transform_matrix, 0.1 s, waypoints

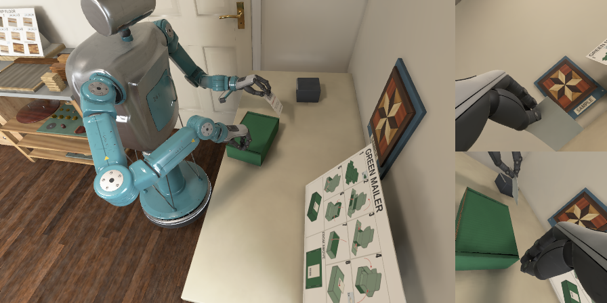R 514 -155 895, 13 11 -99, 77 62 17, 0, tips 15 41 124, 21 51 126, 4 49 125. L 572 119 938, 85 -11 -52, -51 7 -85, 0, tips 15 -41 123, 20 -50 125, 3 -51 125. Base. Camera 665 -751 1561, -22 63 -74, 97 23 -10
right matrix: -0.627 0.768 0.130 0.514 0.779 0.618 0.107 -0.155 0.001 0.168 -0.986 0.895; gripper: 0.000; thumb: 0.015 0.041 0.124; index: 0.021 0.051 0.126; middle: 0.004 0.049 0.125
left matrix: -0.129 -0.514 0.848 0.572 -0.992 0.072 -0.107 0.119 -0.006 -0.855 -0.519 0.938; gripper: 0.000; thumb: 0.015 -0.041 0.123; index: 0.020 -0.050 0.125; middle: 0.003 -0.051 0.125
base: 0.000 0.000 0.000

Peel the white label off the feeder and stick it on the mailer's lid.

right matrix: -0.631 0.765 0.130 0.514 0.776 0.621 0.107 -0.156 0.001 0.169 -0.986 0.895; thumb: 0.015 0.045 0.123; index: 0.022 0.049 0.125; middle: 0.004 0.048 0.124
left matrix: -0.137 -0.514 0.847 0.549 -0.991 0.076 -0.114 0.070 -0.006 -0.854 -0.519 0.936; thumb: 0.018 -0.065 0.111; index: 0.020 -0.032 0.115; middle: 0.005 -0.042 0.120
